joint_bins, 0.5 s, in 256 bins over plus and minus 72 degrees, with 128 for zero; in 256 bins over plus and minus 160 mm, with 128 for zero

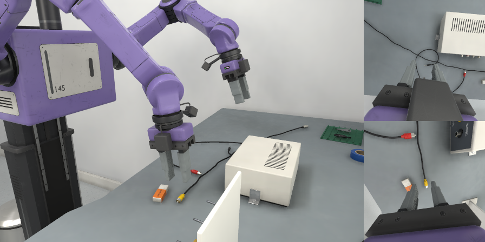R joints 136 -8 24 98 -14 -37 138, 512 -56 61, 14 2 -99, 99 4 14, 35. L joints 147 45 28 106 91 65 -162, 554 293 183, 32 3 -95, -7 -100 -6, 44. Torso joints 706. Camera 799 -536 368, -47 83 -30, 87 49 -2

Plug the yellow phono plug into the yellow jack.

127 127 127 127 128 129 128 94 128 128 128 127 128 128 127 119 128
